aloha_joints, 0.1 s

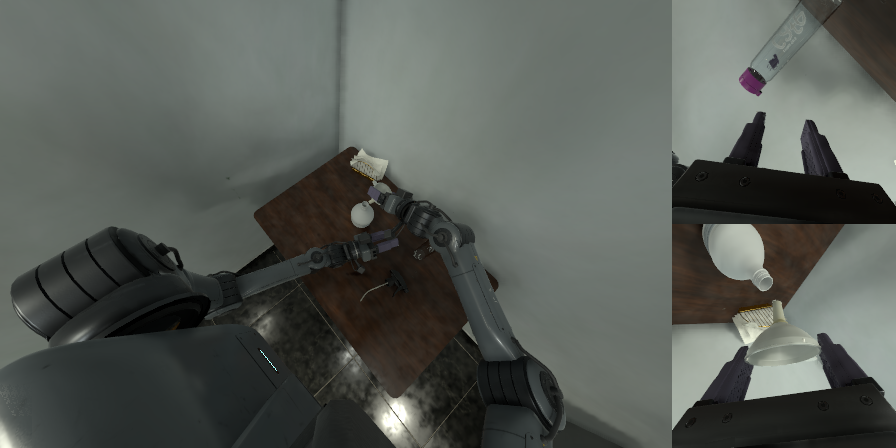R joints 55 8 -74 70 -34 -12 90, 565 179 1044, 28 74 -61, -63 62 46, 79. L joints -9 7 -19 80 -8 23 35, 506 67 947, 88 -47 4, 41 72 -56, 45. Torso joints 590. Base. Camera 200 39 1697, 26 25 -93, 70 -72 0
[-0.155, 0.129, -0.340, 1.403, -0.143, 0.405, 0.608, 0.48, 0.962, 0.148, -1.293, 1.227, -0.598, -0.207, 1.567, 0.84, 0.590, 0.000, 0.000, 0.000]

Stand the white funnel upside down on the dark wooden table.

[-0.161, 0.140, -0.260, 1.394, -0.224, 0.538, 0.784, 0.45, 0.875, 0.221, -1.167, 1.245, -0.598, -0.086, 1.754, 0.80, 0.589, 0.000, 0.000, 0.000]
